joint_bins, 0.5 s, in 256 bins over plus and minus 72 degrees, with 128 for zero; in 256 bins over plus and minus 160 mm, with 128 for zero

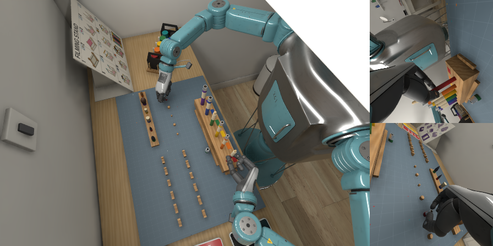R joints 94 46 -88 89 94 -50 -18, 598 -176 31, 0 0 -100, 55 84 0, 3, tips 17 34 106, 18 61 108, 6 44 74. L joints 87 79 -91 119 -21 62 3, 375 165 118, 35 -88 -31, 93 38 -1, 0, tips 15 -36 124, 16 -58 126, 7 -45 64. Torso joints 193. Base. Camera 560 313 717, -5 -45 -89, -99 11 0

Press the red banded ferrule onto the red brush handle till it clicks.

128 128 128 127 128 128 128 1 128 127 127 128 126 128 128 128 128 128 128 128 128 128 128 128 0 128 128 128 128 128 128 128 128 128 128 128 128 128
